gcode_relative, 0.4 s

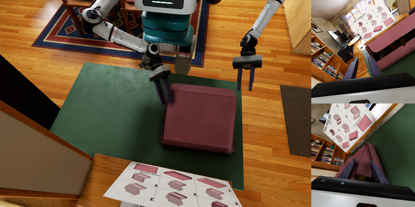R 558 102 138, 76 42 -50, -19 -58 -79, 57. L 424 459 159, 97 -1 -24, -11 -91 -41, 38. Base. Camera 986 180 903, -46 -15 -87, -22 97 -5

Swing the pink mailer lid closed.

T1 G91 G1 X-0.2 Y-0.4 Z-2.7 A0.1 B-0.1 C-0.1 S57.3
T2 G91 G1 X0.7 Y5.1 Z16.0 A10.6 B5.9 C-2.6 S37.8
